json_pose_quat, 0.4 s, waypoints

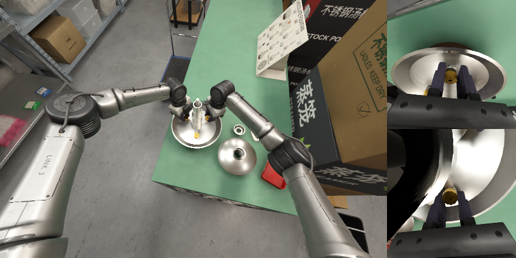R 591 -56 93, -9 17 -98, 90 44 0, 24. L 588 74 93, -10 -16 -98, 83 -56 0, 24. Base. Camera 221 4 716, 43 3 -90, 6 -100 0
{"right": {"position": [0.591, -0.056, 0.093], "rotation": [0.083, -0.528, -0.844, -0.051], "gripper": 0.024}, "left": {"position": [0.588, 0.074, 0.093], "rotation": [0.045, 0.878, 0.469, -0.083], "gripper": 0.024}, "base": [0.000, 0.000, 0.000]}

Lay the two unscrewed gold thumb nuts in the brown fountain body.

{"right": {"position": [0.598, -0.047, 0.093], "rotation": [0.094, -0.134, -0.986, -0.013], "gripper": 0.000}, "left": {"position": [0.577, 0.076, 0.093], "rotation": [0.076, 0.611, 0.786, -0.058], "gripper": 0.000}, "base": [0.000, 0.000, 0.001]}
